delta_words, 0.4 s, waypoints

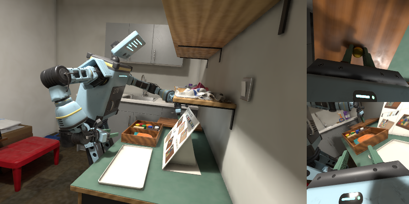R -215 355 966, 55 12 83, 83 6 -56, 59. L 288 395 1545, 23 97 -4, -18 0 -98, 29. Base. Camera 1259, 1 15 99, 100 -9 0

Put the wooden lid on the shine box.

R right 0 L left 120 up 58 away 1 cw 11 close 29 B500500500
